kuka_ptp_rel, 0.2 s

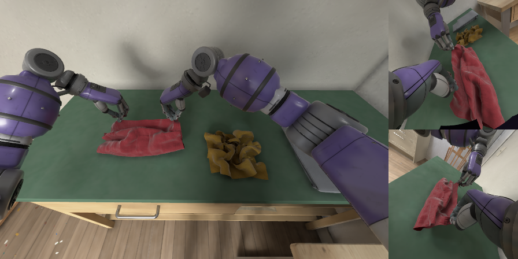R joints 94 16 -64 79 82 -71 -29, 535 69 245, 0 0 -100, 12 99 0, 0, tips 14 46 121, 16 58 125, 4 50 122, -13 51 122. L joints 69 41 -17 82 79 -96 -55, 535 272 239, 0 1 -100, -31 95 1, 0, tips 13 -56 118, 21 -50 123, 3 -55 124, -12 -51 122. Torso joints 433. Base. Head 0 49. Camera 164 0 604, 66 0 -75, 0 -100 0

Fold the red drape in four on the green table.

L: PTP_REL {A1 -0.12, A2 0.05, A3 0.07, A4 0.10, A5 -0.03, A6 0.09, A7 0.26}
L: GRIP(0.3)
